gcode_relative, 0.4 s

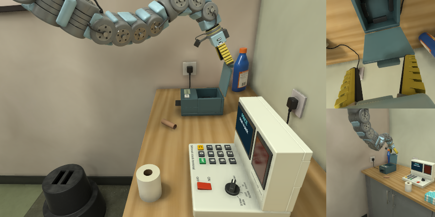R 824 151 252, 42 -12 -90, 18 98 -4, 92. Base. Camera 421 -677 482, 11 89 -45, 99 -16 -6

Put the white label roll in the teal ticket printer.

G91 G1 X-53.0 Y-38.9 Z-29.1 A-5.7 B11.9 C7.4 S91.5
